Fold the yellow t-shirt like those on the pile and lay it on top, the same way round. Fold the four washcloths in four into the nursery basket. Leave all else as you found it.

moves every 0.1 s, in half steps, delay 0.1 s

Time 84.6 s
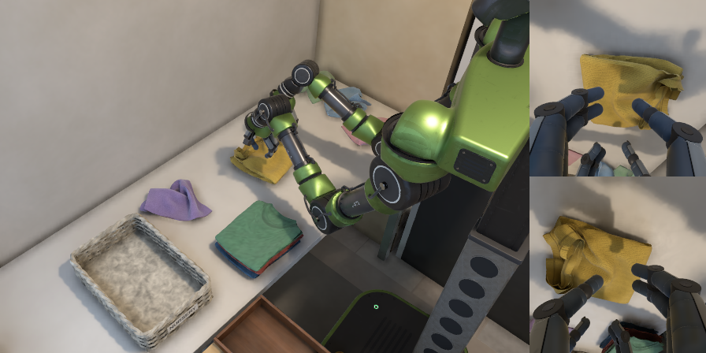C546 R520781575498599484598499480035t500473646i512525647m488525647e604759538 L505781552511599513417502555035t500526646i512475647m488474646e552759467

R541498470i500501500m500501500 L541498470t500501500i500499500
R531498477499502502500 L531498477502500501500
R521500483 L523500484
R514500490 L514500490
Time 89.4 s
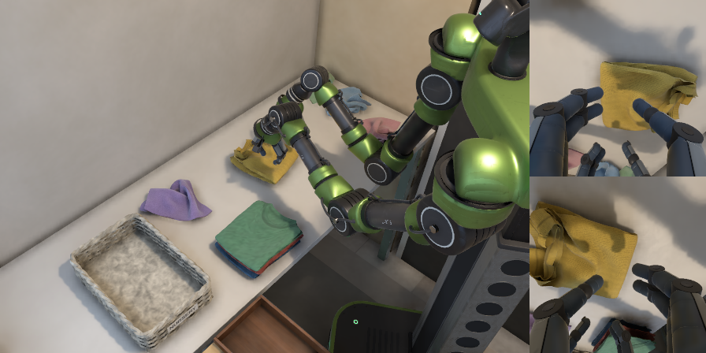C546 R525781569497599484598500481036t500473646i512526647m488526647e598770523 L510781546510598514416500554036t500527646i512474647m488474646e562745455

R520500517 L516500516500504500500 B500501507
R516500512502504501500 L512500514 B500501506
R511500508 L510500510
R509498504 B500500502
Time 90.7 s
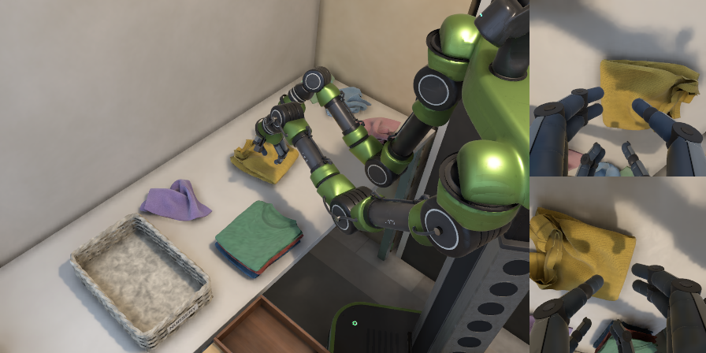C546 R526782570495599485598501478034t500474646i512525647m488525647e599770522 L511782546509599515416499554034t500526645i512475647m488475646e563744455

R513532492505516511500t500501500 L516532492505498511500t500501500i500499500m500499500
R516538492504518512500i500499500 L519536491506498512500t500497499i500503499m500503499
R516540492504520512500t500501500m500498500 L519542491506496512500t500501500i500499500m500501500
R517542490505520513500t500501500i500498500m500499500 L519544491506496512500t500497500i500502500m500503500
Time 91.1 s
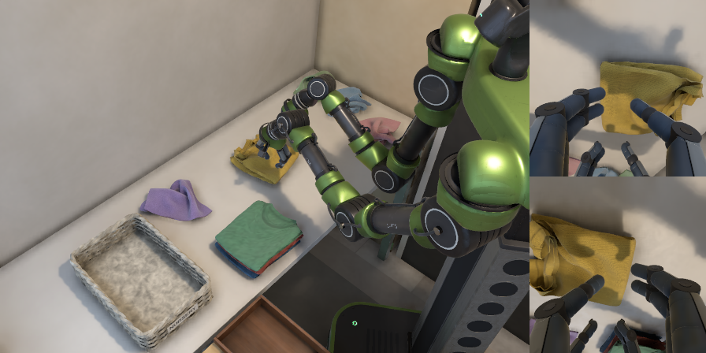C546 R527787569490599488595506471032t500475646i512524647m488524647e605772516 L513786546503598517416494553031t500524645i512477646m488476646e567749452

R517544490505520513500i500499500m500499500 L519544491506496512500t500500501i500500501m500501501
R514544490505518511500t500501500i500498500 L517542493506498512500t500497500i500503500m500503500
R513542492503516510500i500499500m500498500 L516542492506498509500t500500501i500501500m500501500
R509538494503514507500t500502500i500499500m500499500 L512538494504498508500
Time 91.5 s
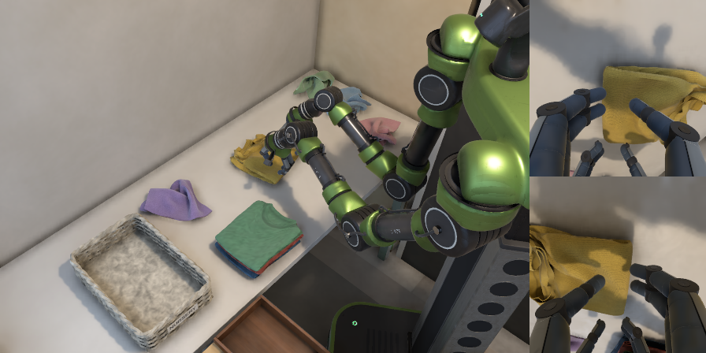C546 R529793568482598491591513461030t500476646i512523647m488523647e612773509 L515793545497598520415487551028t500523645i512478646m488478647e571753448

R508534496503510507500t500501500i500499500 L509534494t500501500
R505530496 L507530497
R504528498 L504528498
R502526497 L501524498
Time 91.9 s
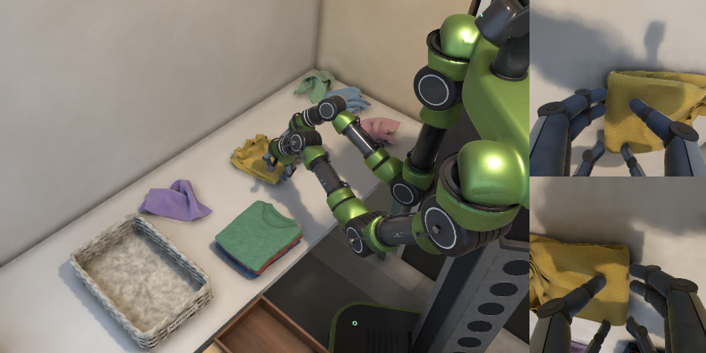C546 R530799567478597493588517456027t500477646i512522647m488522647e616773505 L517799544494597522415483550027t500523645i512479646m488479647e573756446

R501524498 L501524498
R501520498 L501522498
R501518498 L501520498
R501516498 L501516498
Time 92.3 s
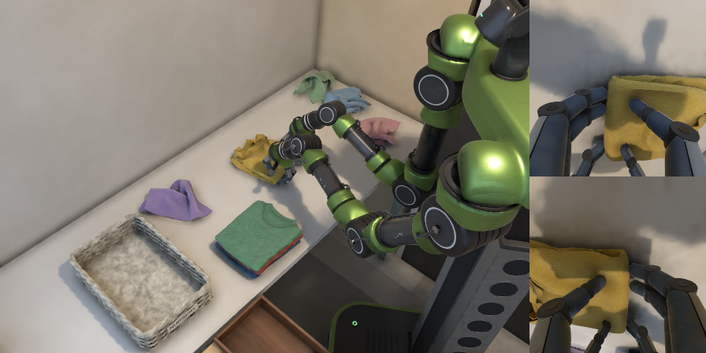C546 R531802567478597494588517456027t500477646i512522647m488522647e617773504 L517802544494597522415483550027t500523645i512479646m488479647e573756445

R501512498
L501506498
hold
Li500499501
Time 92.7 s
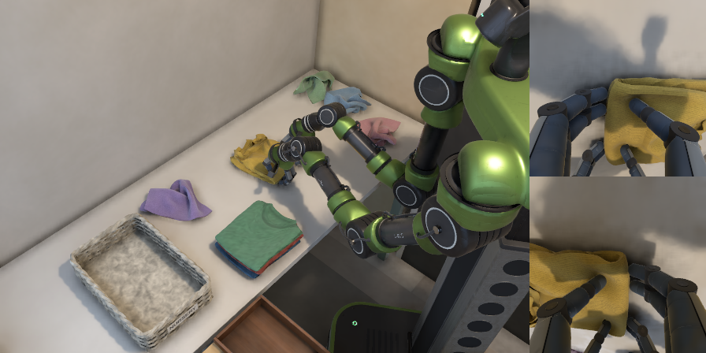C546 R531804567477597494588518456027t500477646i512521646m488522647e618773503 L517804544493597522415483550026t500523645i512479646m488479647e573756445

hold
Rt500501500i500501501
hold
Rm500499500 Li500498501
Rt500505499i500498500m500496499 Lt500495499i500503500m500504499
Rt500508497i500495499m500493498 Lt500490497i500507499m500508498
R500506500t500510497i500493499m500492498 Lt500486495i500510497m500511497
Rt500509497i500493498m500493498 Lt500487495i500510497m500511497
Rt500507498i500494499m500494499 Lt500491497m500507498
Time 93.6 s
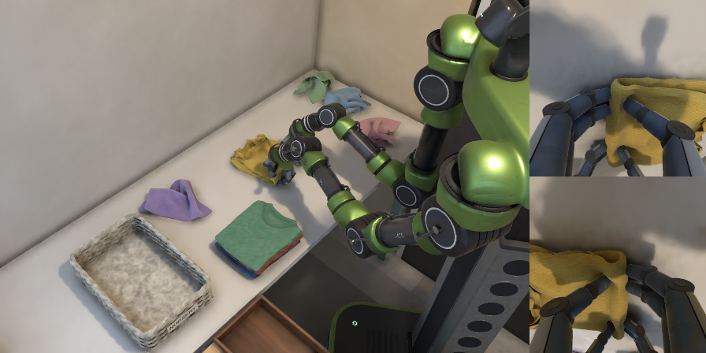C546 R530804567478597494588518456015t500484643i512516645m488515645e618773503 L517804544494597522415483550010t500513642i512486644m488486645e573756445

Rt500507498i500494499m500494499 L500502500t500500501i500501500m500501500
R500502500i500495499m500495499 Lt500504503i500498502m500498502
Rt500507498i500494498m500494498 Lt500502502m500499501
Ri500495499 L498502499t500499500i500502500m500502500
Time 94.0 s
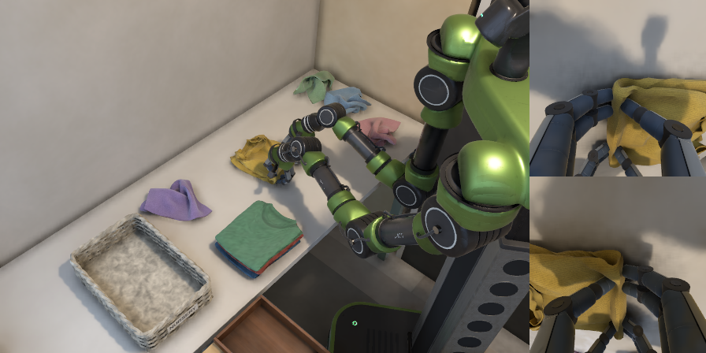C546 R530804567477597494588518456006t500489642i512512645m488511645e618773503 L517804544494597522415483550008t500512643i512487645m488487645e573756445

R500504500t500504499i500497499m500497499 Lt500497499i500504499m500504499
Rt500506498i500495498m500495498 L498502499t500494498i500507498m500507498
R500504500 Lt500492498i500507498m500507498
Rt500512495i500490497m500490497 L499502502t500487494i500511495m500511495
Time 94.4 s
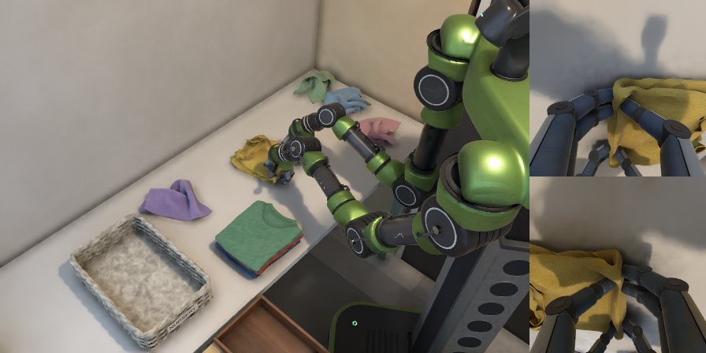C546 R530804568477597494588518456004t500490642i512511644m488510644e617773504 L516804544493597522415483550004t500511643i512489645m488490645e573756446

R500504500t500514494i500489496m500489496 Lt500486493i500511495m500511495
R500504500t500521489i500483493m500483493 Lt500483491i500514494m500514494
Rm500483492 L498504499t500482491i500515494m500515494
R500504500t500521488i500482492m500482492 Lt500479488i500518492m500518492
Rt500523487i500481491m500481491 Lt500477487i500519491m500519491
R500504500 L500504500
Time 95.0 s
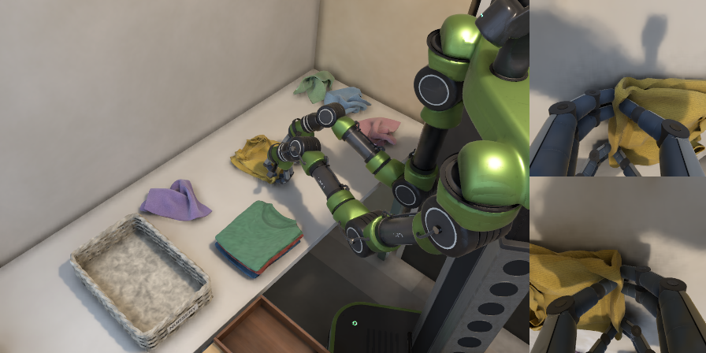C546 R530804568477597494588518456001t500491642i512509644m488509644e617773504 L516804544493597522415483550001t500509642i512490645m488491644e573755446

Lt500477486i500520490
R500504500 L500504500
hold
hold
R500504500
Rm500480490
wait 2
R500500500 L500500500
R500490500e500484500 L500488500e500484500
R500472500e500466500 L500470500e500466500
R500450500e500450500 L500448500e500450500
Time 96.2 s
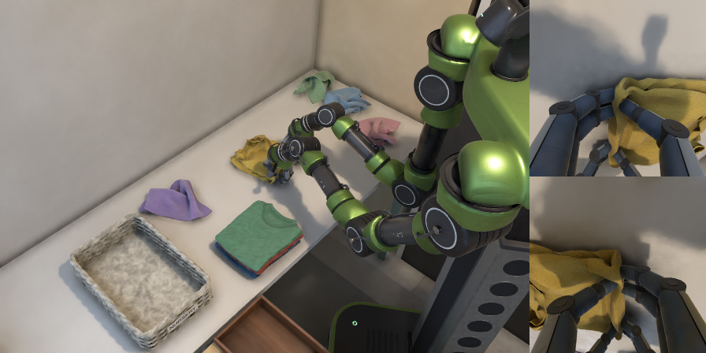C546 R530804568477597494588518456000t500492642i512509644m488509645e617773504 L516804545494597522415483550001t500509642i512490644m488491644e573755446

R501432498t500520488i500482491m500482491e498442503 L501432498t500481490i500516493m500515493e500444500
R501430498t500515492i500487494m500486494e499442502 L501432498t500487494i500511495m500511495e501442498
R501434498t500509496i500491497m500491497e499442502 L501434498t500492497i500507498m500506498e501442498
R501440498t500507498i500493498m500493498e500442500 L501440498e501442498
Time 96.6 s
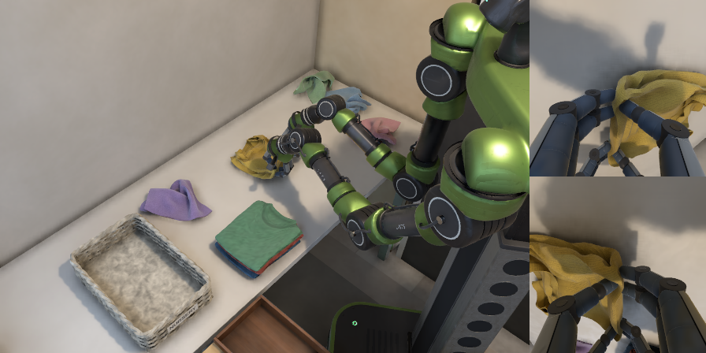C546 R530795568478597494588517456000t500493642i512509644m488509645e617766504 L516795545494597522415483550001t500509642i512490645m488491644e573747446

R501442498e500442500 L501442498e501442498
R501444498t500508497m500492497e500442500 L501444498m500507497e501442498
R501452498t500509496e501442498 L501452498i500508497e501444498
R503468500i500491496m500491496e502454497 L501468498t500491496e501456498
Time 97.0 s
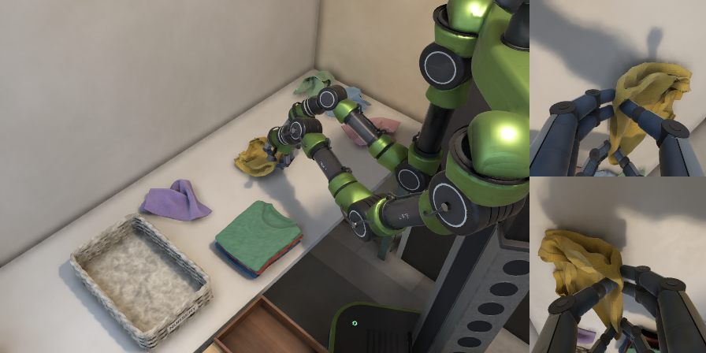C546 R529786568478597494588517456001t500492643i512510645m488509646e617757504 L516786545494597522415483550002t500510643i512490645m488491645e573739446

hold
hold
R501498498
hold
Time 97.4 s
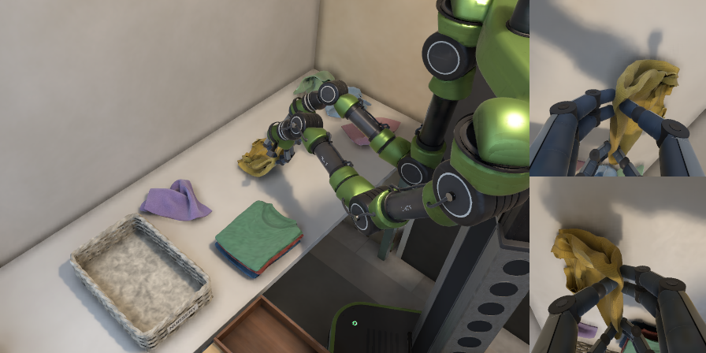C546 R530783568478597494588517456001t500492643i512510645m488509645e617751504 L516782545494597522415483550002t500510643i512490645m488491645e573733446

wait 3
R500492500 L501492498
R500482500 L498482499
R496466502 L496468502
R495452504501498498500 L493454503
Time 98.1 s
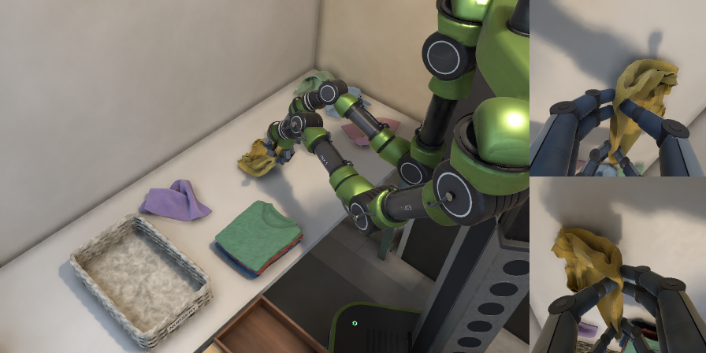C546 R529782568478597494588517456001t500492643i512510645m488509645e617751504 L516782545494597522415483550002t500510643i512490645m488491645e572733446

R491438506 L492440504498500499500
R491430506501496498500 L489430505500500497500
R489424505 L488422506
R489420505498496499500 L489420505500500497500
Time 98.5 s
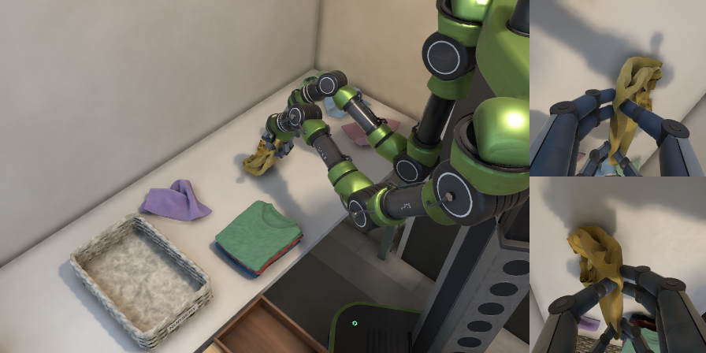C546 R528774569478597494588517457001t500492643i512510645m488509645e614751507 L514774546494597522415483550002t500510643i512490645m488491645e571731448

R490422503500494497500 L490422503
R493426500500494497500 L493426500497500498500
R495432497500492497500 L498432496497498498500
R499438492500492497500 L504438491497496498500
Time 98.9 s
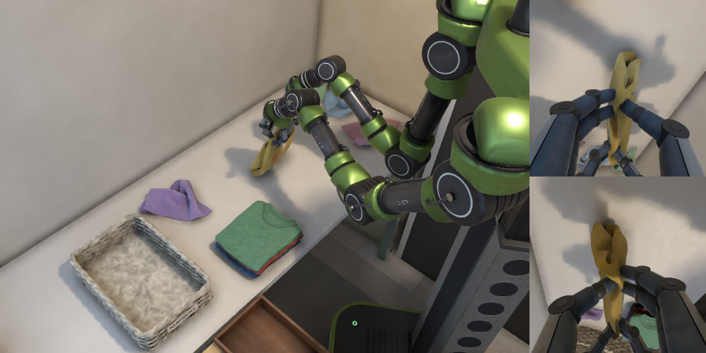C546 R526762570479598493590516459001t500492643i512510645m488509645e608750513 L513762547495598522415485550002t500510643i512490645m488491645e569728451

R501440488498490496500 L510440482498490496500
R504442483497486493500 L516442477498484496500
R507446480496484492500 L522444472496480495500
R506450477496482492500 L526450467496476495500
